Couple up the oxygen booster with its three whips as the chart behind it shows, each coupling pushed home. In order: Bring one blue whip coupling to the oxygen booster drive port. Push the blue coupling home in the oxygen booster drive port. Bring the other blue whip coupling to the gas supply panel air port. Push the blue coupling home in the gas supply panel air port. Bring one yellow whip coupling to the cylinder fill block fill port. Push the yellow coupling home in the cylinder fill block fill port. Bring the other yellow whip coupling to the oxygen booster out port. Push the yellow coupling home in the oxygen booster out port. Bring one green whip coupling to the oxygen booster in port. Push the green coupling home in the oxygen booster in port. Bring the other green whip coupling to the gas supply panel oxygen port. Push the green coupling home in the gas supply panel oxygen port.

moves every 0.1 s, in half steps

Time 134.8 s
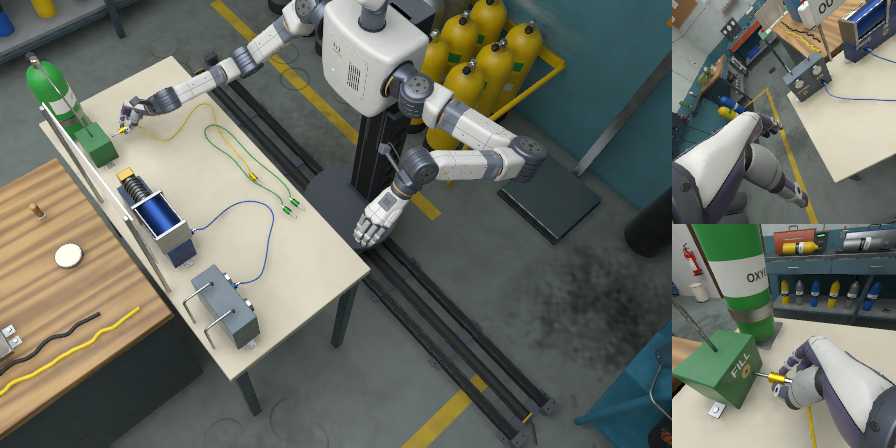C562 R336880526452577457434500575005t517533624i516561625m507546562r490543556l478542551e436854585 L539815410500600500575500567096t515512623i521394624m504394625r487393622l472396602e635788448

hold
R500498500
hold
hold
hold
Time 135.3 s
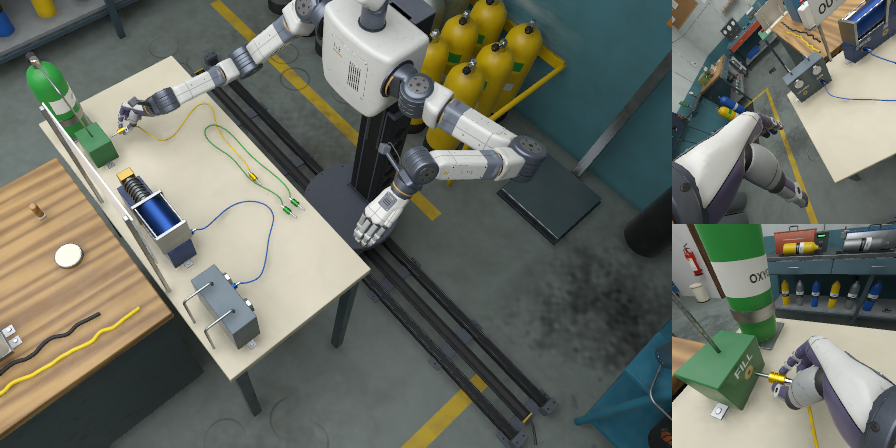C562 R335880526452577457434500575005t517533624i516561625m507546562r490543556l478542551e436854585 L540815410500600500575500567096t515512623i521394624m504394625r487393622l472396602e635787448

R497500497
R493500494
R492500491
R492502491
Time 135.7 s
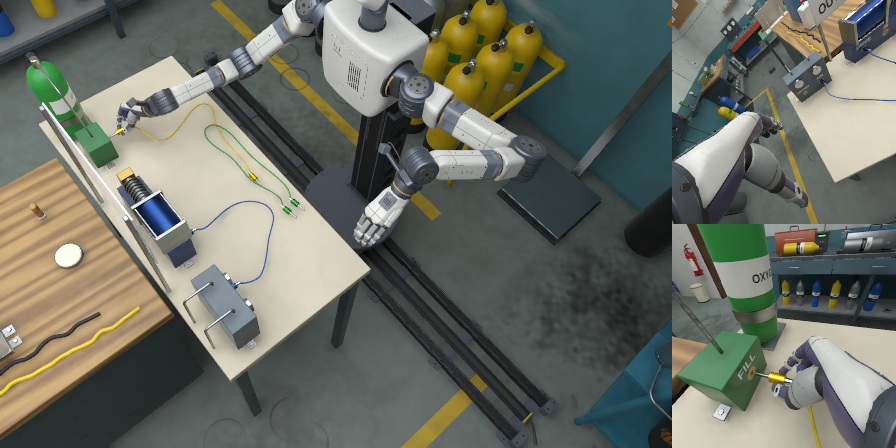C562 R334880525452576457434500575005t517533624i516561625m507546562r490543556l478542551e435853583 L540815410500600500575500567096t515512623i521394624m504394625r487393622l472396602e635787448

R493502490
R493500490
R494500492
R498502493
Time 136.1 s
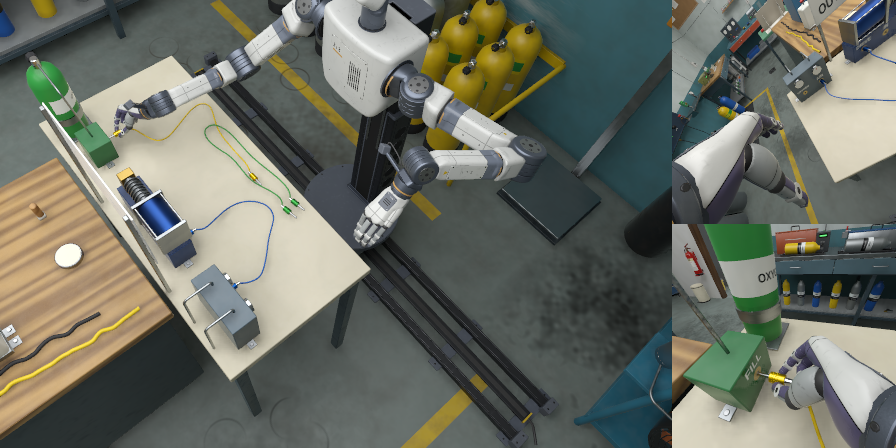C562 R332880523452577457434500575005t517533624i515561625m507546562r490543556l478542551e434852580 L540815410500600500575500567096t515512623i521394624m504394625r487393622l472396602e635787448

R499502496
hold
hold
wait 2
Rt500515495i503484494m500499501
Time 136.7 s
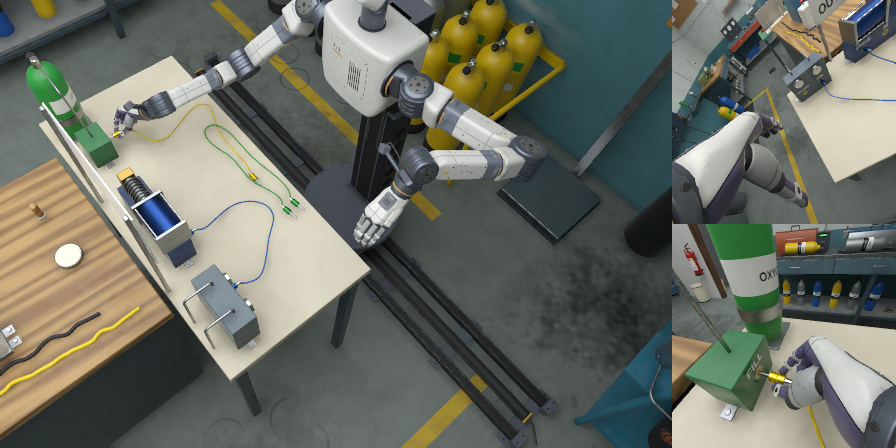C562 R332880522452576457434500575005t517533624i515561625m507546562r490543556l478542551e434852580 L540815410500600500575500567096t515512623i521394624m504394625r487393622l472396602e635787448

Rt500516494i503483493
R497500497t500518494i503482493
R494500492
R491500487
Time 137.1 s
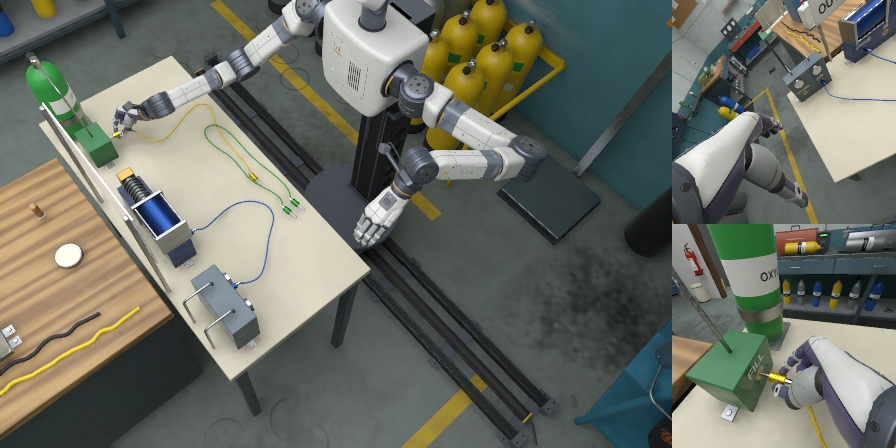C562 R332880522452577457434500575004t516533624i516560624m507545563r490543556l478542551e434852579 L540815410500600500575500567096t515512623i521394624m504394625r487393622l472396602e635787448

R490500485t501522492i504479492
R488500482t503526489i505475489
R488502482t505529487i506471486
Rt506532485i506467483
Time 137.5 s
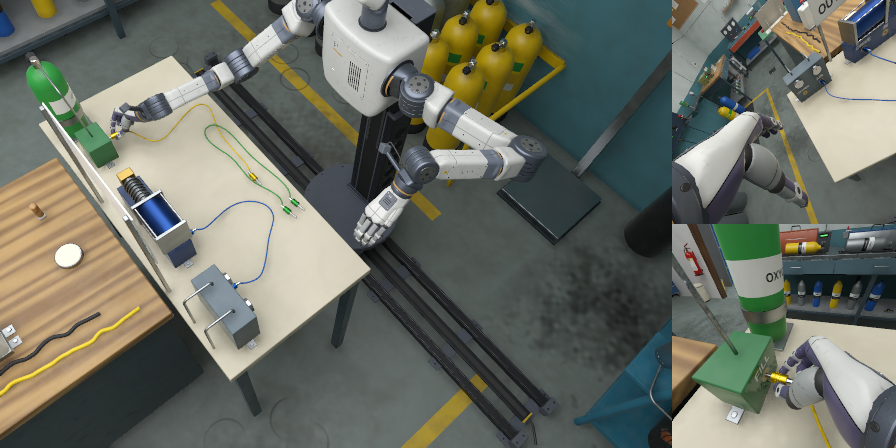C562 R330880520452577458434500575003t514535623i515561625m507545563r490543556l478542551e433850576 L540815410500600500575500567096t515512623i521394624m504394625r487393622l472396602e635787448

Rt507535482i508464479
R496502491t507537481i508462478
hold
hold
hold
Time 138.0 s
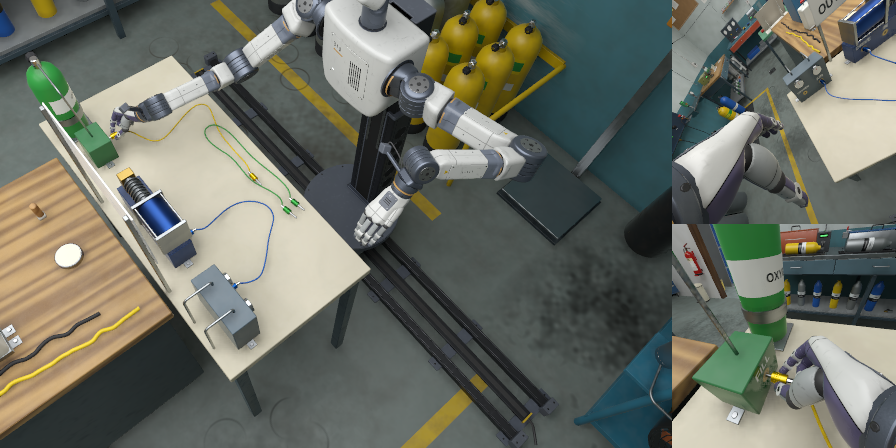C562 R330880520452577458434500575002t514535623i516561625m507545563r490543556l478542551e432850576 L540815410500600500575500567096t515512623i521394624m504394625r487393622l472396602e635787448

R497502495t504520493i504479492
R498500499t500501500i500499500
Rt500498500i500502500
R499502498t500497500i499504500
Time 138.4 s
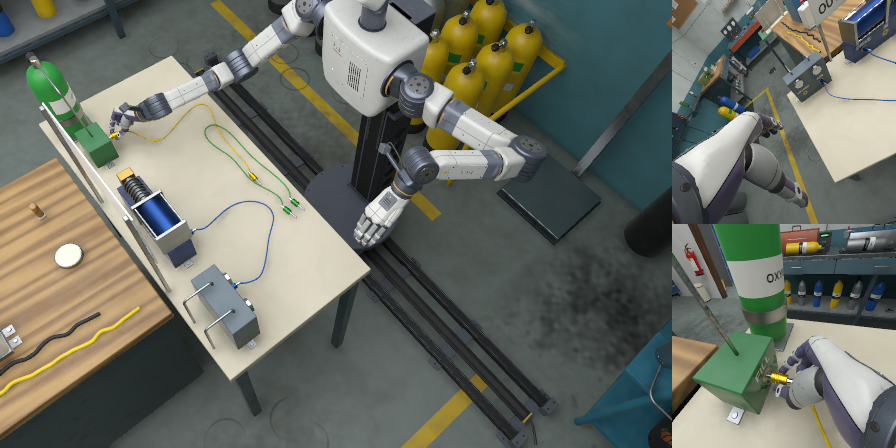C562 R330880520452576457434500575006t513533624i516564625m507545563r490543556l478542551e433850576 L540815410500600500575500567096t515512623i521394624m504394625r487393622l472396602e635788448

R501502498
hold
hold
R501500502t500497500i500499500m500500501r500499501l500500501
R506500508m500499505r500498504l501498503e500502515
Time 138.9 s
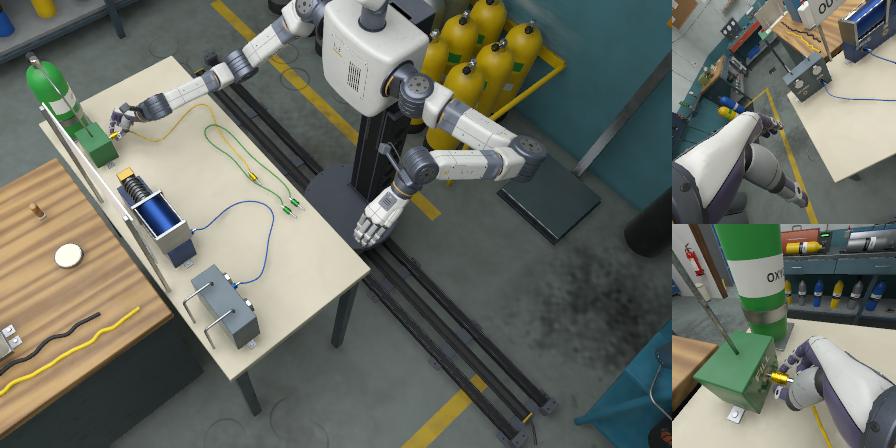C562 R330880520452576457434500575009t514531624i516565625m507545563r490543556l478542551e433850576 L540815410500600500575500567096t515512623i521394624m504394625r487393622l472396602e635787448

R513502514t501497500m500500506l501497504e504506524
R514502516i499500500m500500504r500498506l501497504
R514500516m500500502r500500504l500499505
R509500511i500501500m499500502r500500503
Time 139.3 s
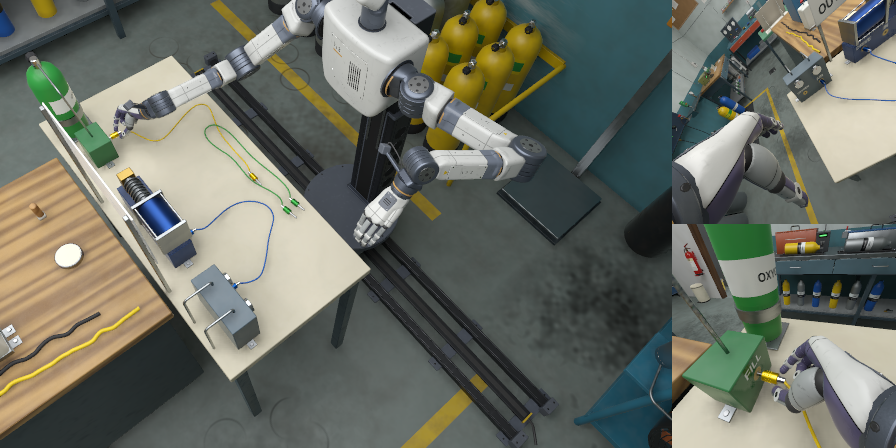C562 R333880523452576457434500575011t515528624i515565625m507544568r490540562l479539556e434852581 L540815410500600500575500567096t515512623i521394624m504394625r487393622l472396602e635787448

Rr500500502
R500502500502500501500m500500502r500500502l500500502
R498500499t500503500i500496500m500500505r500499503
Ri500496500
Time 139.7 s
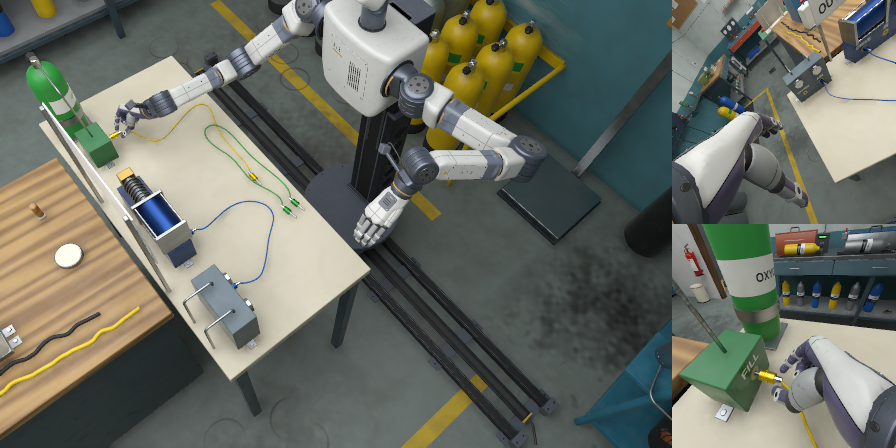C562 R333880524451577458434499575011t515529624i515566625m506544571r490541565l478539559e434852582 L540815410500600500575500567096t515512623i521394624m504394625r487393622l472396602e635787448

Ri500496500
Rt500503500i500496500
Ri500496500
Ri500496500
